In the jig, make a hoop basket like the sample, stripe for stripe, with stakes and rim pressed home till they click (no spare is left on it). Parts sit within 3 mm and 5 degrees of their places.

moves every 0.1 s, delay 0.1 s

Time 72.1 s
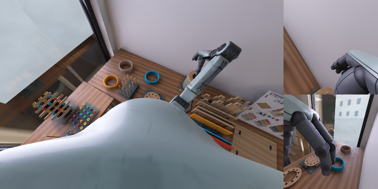C564 R601641378500600500509500600115t519487648i527625649m505626650r484626645e555636298 E505564

hold
R498500498
R495500494
R491500487
R487500480
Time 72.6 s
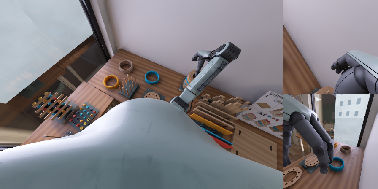C564 R599641375500600500509500600115t519487648i527625649m505626650r484626645e553638296 E505564

R487499481
R491500486
R496500492
hold
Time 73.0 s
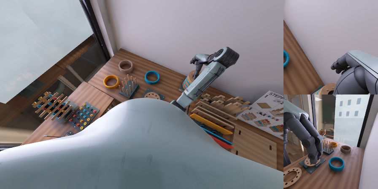C564 R595641368500600500509500600115t519487648i527625649m505626650r484626645e551641293 E505564

R500500500
hold
hold
B496500500
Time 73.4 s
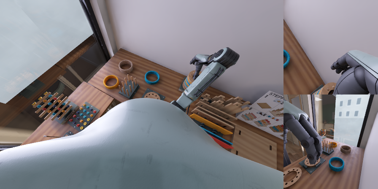C564 R595641368500600500509500600115t519487648i527625649m505626650r484626645e551641293 E505564

B486500500
B473500500
B462500500
B454500500
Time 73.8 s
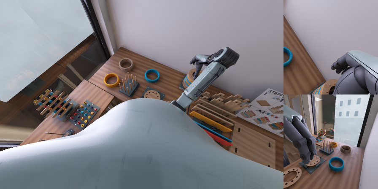C564 R595642368500600499509501600115t519487648i527625649m505626650r484626645e551641292 E505564

B450500500
B449500500
B452500500
B460500500
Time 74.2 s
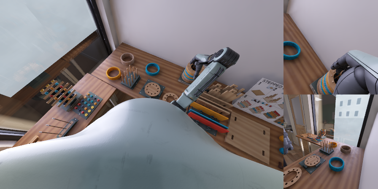C564 R595641368500600500509500600115t519487648i527625649m505626650r484626645e551641293 E505564

B471500500
B482500500
hold
hold
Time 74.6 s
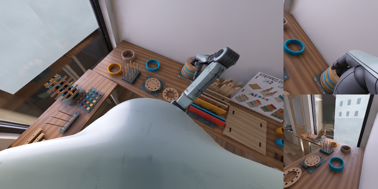C564 R595641368500600500509500600115t519487648i527625649m505626650r484626645e551641294 E505564

hold
hold
hold
hold
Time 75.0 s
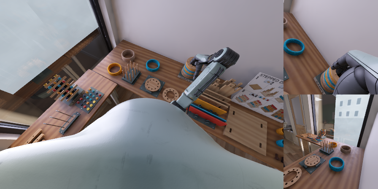C564 R595641368500600500509500600115t519487648i527625649m505626650r484626645e551641293 E505564

hold
hold
hold
Ri501500500r500494501
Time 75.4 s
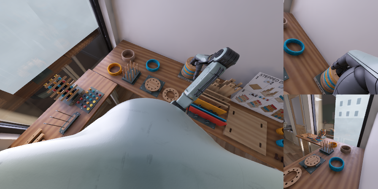C564 R595641368500600500509500600115t519487648i527625649m505626650r484626645e551641293 E505564

Ri502500500m501500500r500468498
Ri503500500m502500500r501430472
Rm503500500r503431442
Rr506460441
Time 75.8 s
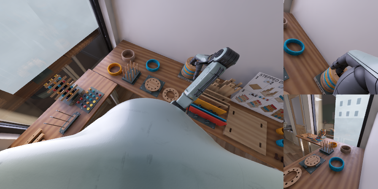C564 R595641368500600500509500600115t519487648i530625649m507626650r484558619e551641293 E505564

Rr503490464
Rr500498489
Rr500500494
R497501501t500503501i500495501m500497500
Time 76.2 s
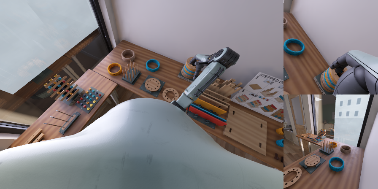C564 R595641368500600500509500600115t519487647i530625649m508626650r487548583e551641293 E505564

R491503503500499500500t500506501i500491501m500494500
R480505506500498500500t500509501i500489500m500491500
R467508510500496500500t500510500i500489500m500490500
R457512514500495500500t500510500i500490500m500489500
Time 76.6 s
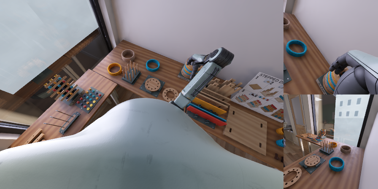C564 R586644371500600500506500600099t520496649i530612650m508617650r487549579e546644293 E505564

R452513515500495500500t500511500i500490500m500489500
R452513515500495500500t500511500i500489500m500489500
R453513515501494500500t500511500i501489500m500489500
R452513515501494501500t500511500i501489500m500489500
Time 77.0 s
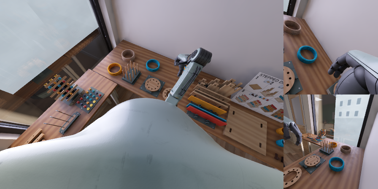C564 R565650377501600500497500600073t520509649i530599650m508603650r487549579e535649293 E505564

R452514515500495501500t500511500i500489500m500489500
R452513515500495501500t500510500i500489500m500489500
R452513515501495501500t500509500i500489500m500488500
R452513515501494500500t500509500i500489500m500488500
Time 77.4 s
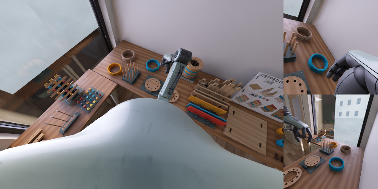C564 R543656384500600500490500599047t520522649i531585650m508589650r487549579e524652293 E505564

R452514515500494500500t500510500i500489500m500489500
R453513515500495501500t500510500i500494500m500489500
R452513515501495501500t500510500i500495500m500495500
R452514515501495500500t500502500i500499500
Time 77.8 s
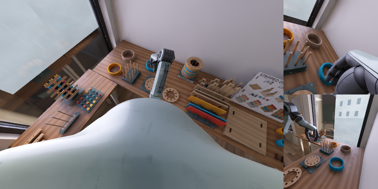C564 R522662391500600500481500598024t520533649i531576650m508576650r487549579e516653293 E505564

R452513515501495500500t500507498i499494498m500496498r500500499
R453513515501494501500t499500500i500499500m500499500r500499500
R453513515501494501500t500503500m500498500
R453513515501495501500t501509498i499496499m500496499r500500499
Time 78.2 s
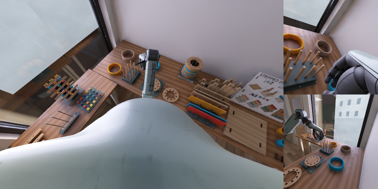C564 R500668398500600501473499596019t519536648i531573650m508574650r487548579e508653295 E505564

R454512514501495500500t501500500i500501500m500500501r500500501
R459511513501495500500t500500501m500501500
R471508509i501503501m500502501
R484504505500498501500
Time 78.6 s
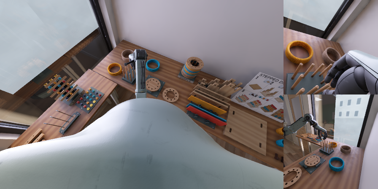C564 R483673403500600501467499594017t520538649i531574650m508574650r487548580e502652297 E505564

R494501502
hold
R501500500
hold
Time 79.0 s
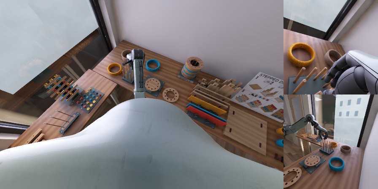C564 R481673404499600501466499594016t520538649i531573650m508574650r487548580e501651298 E505564

R500502500
R500507500
R501514499
R501521499
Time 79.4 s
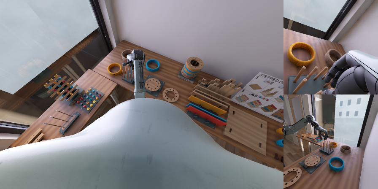C564 R481676403499600501466499594016t520538649i531573650m508574650r487548580e502652297 E505564

R501523499501501500500
R500521500
R500517500t500502500i500498500m500498500
R500512500
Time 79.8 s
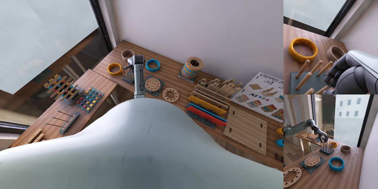C564 R481686403499600502466498594016t520539649i531573650m508573650r487548580e502654293 E505564

R500508500
hold
R500501500
hold
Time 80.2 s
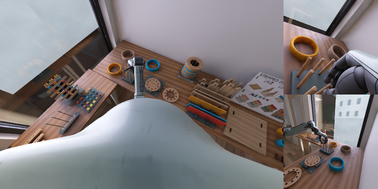C564 R481688403499600502466498594013t520540649i531572650m508572650r487548580e502654293 E505564

hold
Rt500504500i500497500m500497500
Rt500506500i500495500m500495500
Rt500506500i500494500m500495500
Rt500506500i500494500m500495500
R500498500t500502499i500498499m500499499
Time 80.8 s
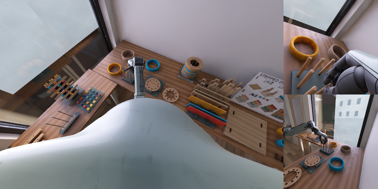C564 R481688403499600502466498594003t520545650i531567651m508567650r487548580e502654293 E505564

R500494500t500503498i499499499m500499499r500500498
R500488500
R500481500t500503499r500501497
R504478497
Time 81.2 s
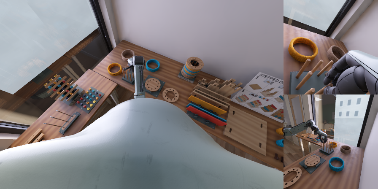C564 R481683403499600502466498594003t520545649i531567650m508567650r487548578e502653294 E505564

R515481491
R526487485
R536494479
R542499476
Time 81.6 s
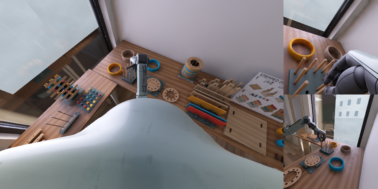C564 R492677397499600502467498594003t520546649i531567650m508567650r487549577e506655290 E505564

R543501475
R543500475
R543500475
R543500475
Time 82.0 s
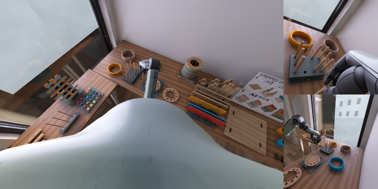C564 R511677386499600502466497594003t520546649i531567650m508567650r487549577e512658282 E505564

R543500475
R542501475
R541501477
R535503480
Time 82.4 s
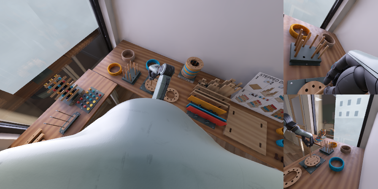C564 R530677375499600502466497594003t520546649i531567650m508567650r487549577e516660276 E505564

R521507488
R509509495
R502506499
hold
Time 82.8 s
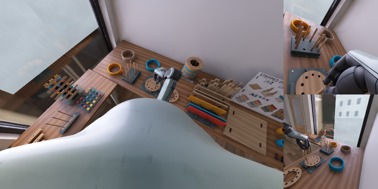C564 R536680372499600502466498594003t520546649i531567650m508567650r487549577e517660274 E505564

R500500500
hold
hold
R501502501
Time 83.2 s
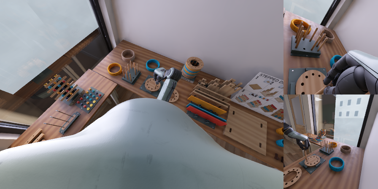C564 R536680372499600502466498594003t520546649i531567650m508567650r487549577e517660274 E505564

R502503502
R501503502
R500503501
R500505500
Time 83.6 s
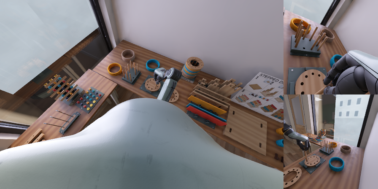C564 R537681372499600502466498594003t520546649i531567650m508567650r487549577e517660274 E505564

R500508499
R501510498502500500500
R501510496503500500500
hold
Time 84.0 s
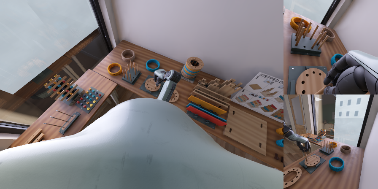C564 R537685371499600504466496594003t520546649i531567650m508567650r487549577e516661271 E505564

R500501499
hold
hold
R500500500500500501500t500501500i500499500
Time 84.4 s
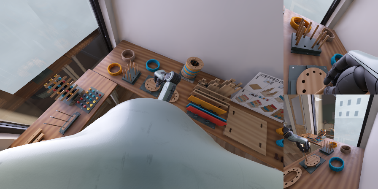C564 R537685371499600504466496594003t520546649i531567650m508567650r487549577e516661271 E505564

Rt500499500i500499500m500499500
Ri500501500m500501500
Rt500499500
Rt500499500i500502500m500502500
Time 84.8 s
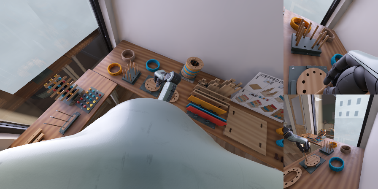C564 R537685371498600504466495594005t519544649i531568650m508568650r487549577e516661271 E505564

Ri500502500m500502500
Rt500495500i500506500m500506500
Rt500495500r500500501
Ri500504500r500499502
Ri500501500m500501500
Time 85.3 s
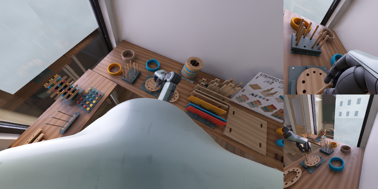C564 R537685371499600504466495594015t519540649i531573650m508573650r487549577e516661271 E505564

hold
Rr500500501
R500497500
R499494500
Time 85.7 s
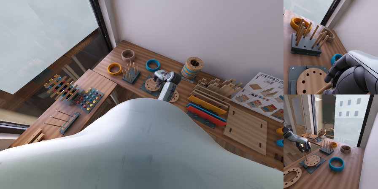C564 R537685371499600504466495594016t519539649i531574650m508574650r487548579e516661271 E505564

R499488500
R500481500
R495480504
R485483512
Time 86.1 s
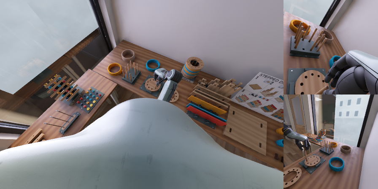C564 R536678372499600505466495594016t519539649i531574650m508574650r487548580e517660274 E505564

R475489521
R467496528
R464500532499500499500
R463501532
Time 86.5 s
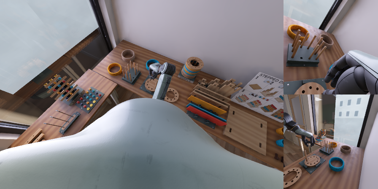C564 R523675383499600503466497594016t519539649i531574650m508574650r487548580e515658282 E505564

R463501531
R463501531
R463501532500500501500
R463501532
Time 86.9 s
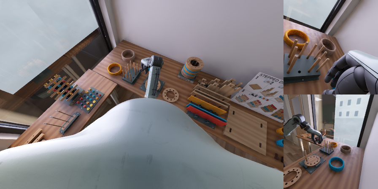C564 R506676397499600502466498594016t519539649i531574650m508574650r487548580e511654292 E505564

R463501532500500500500
R463501531
R468506527
R478516519
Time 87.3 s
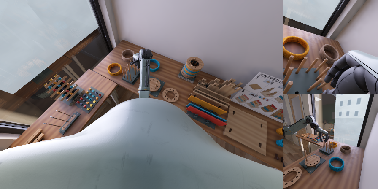C564 R490677410500600501466499594016t519539649i531574650m508574650r487548580e505649302 E505564

R489521510
R497521503
R501517500t500502500i500499500
R501512499500500500500t500503500i500498500m500499500r500500499
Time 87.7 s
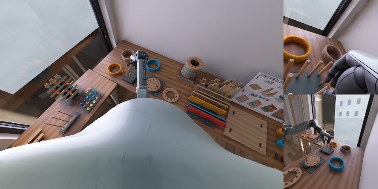C564 R487686413499600502466498594016t519539649i531574650m508574650r487548580e504649302 E505564

R500508500t500501500r499500500
R500504500m500498500
Rr500500501
hold
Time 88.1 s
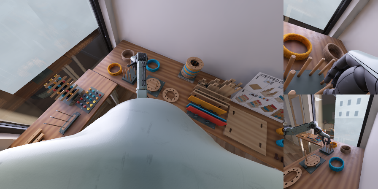C564 R487688413500600501466499594013t519540649i531572650m508572650r487548580e504649301 E505564

hold
Rt500504500i500496500m500497500
Rt500506500i500494500m500495500
Ri500494500m500495500
Rt500506500i500494500m500495500
Rt500502499i500498499m500500499
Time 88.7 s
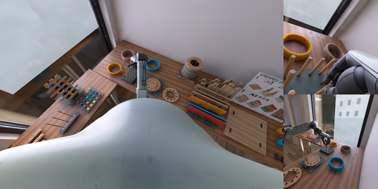C564 R487688413500600501466498594004t519544649i531567651m508568650r487548580e504649301 E505564

Rt500503499i499499499m500500499r500500498
R500497500
R500493500m500499500r500500497
R500486500
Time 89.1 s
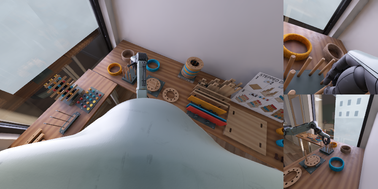C564 R487687413500600501466498594003t519545649i531567650m508568649r487548578e504649301 E505564

R500480500
R506479496
R518483489
R529489481
